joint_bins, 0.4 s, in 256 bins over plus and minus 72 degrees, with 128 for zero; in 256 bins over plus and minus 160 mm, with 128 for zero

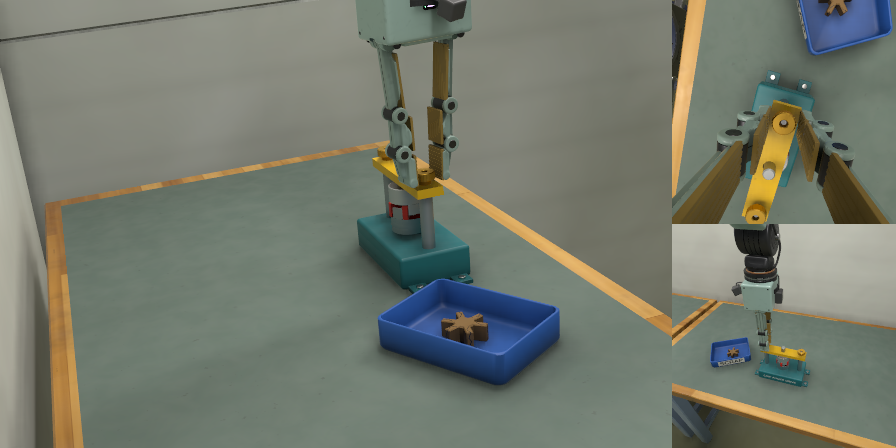R joints 0 36 105 0 39 82, 780 -1 162, 0 0 -100, 99 13 0, 34. Torso joints 153. Camera 1197 1045 510, -25 -90 -35, -95 30 -10

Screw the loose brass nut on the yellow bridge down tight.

128 128 128 128 128 64 49 128
